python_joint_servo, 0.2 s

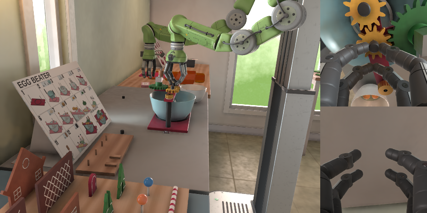R joints 6 19 29 52 137 124 48, 590 -249 951, 0 0 -100, 12 99 0, 35, tips 18 -26 146, 18 26 147, -18 26 147, -18 -26 147. L joints -25 -32 75 63 130 134 -40, 407 48 988, 0 0 -100, 97 -26 0, 11, tips 18 13 147, 18 -13 146, -18 -6 146, -18 5 146. Torso joints 847. Base. Camera 289 1304 1269, 14 -94 -31, -99 -16 3
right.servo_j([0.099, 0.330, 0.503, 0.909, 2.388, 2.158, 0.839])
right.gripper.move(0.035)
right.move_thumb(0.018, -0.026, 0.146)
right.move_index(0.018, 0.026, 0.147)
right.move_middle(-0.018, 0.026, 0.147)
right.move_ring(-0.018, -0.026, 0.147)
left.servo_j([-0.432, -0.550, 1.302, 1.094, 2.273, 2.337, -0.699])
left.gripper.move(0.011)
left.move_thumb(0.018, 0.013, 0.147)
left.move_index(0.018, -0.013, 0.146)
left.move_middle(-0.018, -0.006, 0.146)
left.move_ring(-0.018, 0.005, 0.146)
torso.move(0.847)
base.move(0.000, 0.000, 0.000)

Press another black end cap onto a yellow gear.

right.move_index(0.018, 0.025, 0.147)
left.servo_j([-0.431, -0.545, 1.293, 1.094, 2.278, 2.329, -0.694])
left.gripper.move(0.012)
left.move_thumb(0.018, 0.015, 0.147)
left.move_index(0.018, -0.014, 0.146)
left.move_middle(-0.018, -0.007, 0.146)
left.move_ring(-0.018, 0.006, 0.146)
